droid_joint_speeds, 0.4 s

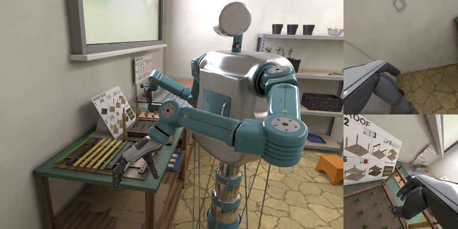R joints -22 35 57 112 10 -99 57, 167 -685 1016, -2 -3 -100, -13 -99 3, 28, tips 15 26 124, 21 68 126, 4 68 125. L joints 70 49 -74 111 43 -75 63, 515 211 1052, 0 0 -100, -100 0 0, 96, tips 15 12 123, 21 -106 124, 4 -106 125. Torso joints 415. Base. Camera 677 797 1456, -39 -86 -32, -91 41 3

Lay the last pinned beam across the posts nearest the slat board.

[0.12, -0.24, -0.76, 0.41, -0.32, -0.04, 0.25, 0.71, 0.000, 0.000, 0.000, 0.000, 0.000, 0.000, 0.000, 0.000, 0.000, 0.00, 0.00, 0.00, 0.00, 0.00, 0.00, 0.00, 0.00, 0.000, 0.000, 0.000, 0.000, 0.000, 0.000, 0.000, 0.000, 0.000, 0.002, 0.000, 0.000, 0.000]
